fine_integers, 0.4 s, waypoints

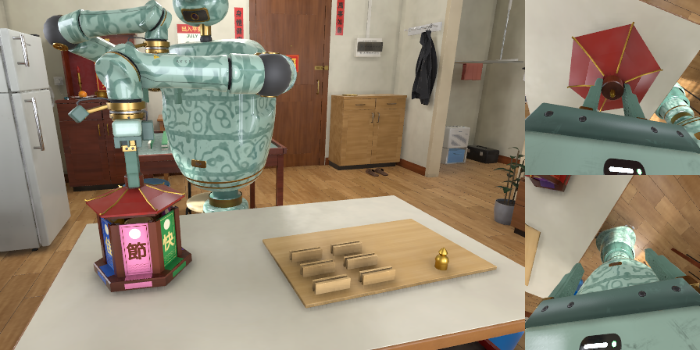R 285 -18 336, 0 0 -100, 0 -100 0, 110. L 572 158 202, 0 -1 -100, -73 -69 0, 35. Base. Camera 1059 694 403, -86 -43 -28, -45 89 0
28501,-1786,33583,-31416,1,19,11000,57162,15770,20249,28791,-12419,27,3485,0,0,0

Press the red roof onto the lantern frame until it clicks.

28471,-1739,33613,-31417,1,8,11000,56990,15862,18362,28816,-12434,-30,18,12,14,-6
